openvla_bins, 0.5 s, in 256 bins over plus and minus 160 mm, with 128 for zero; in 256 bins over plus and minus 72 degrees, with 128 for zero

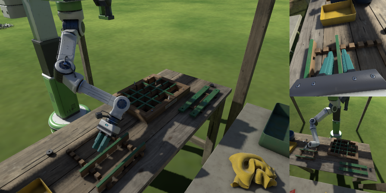R -211 233 870, -45 87 -17, -79 -31 52, 24. Base. Camera 748, -2 -85 -53

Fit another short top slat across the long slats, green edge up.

126 134 130 128 130 129 66 128 128 128
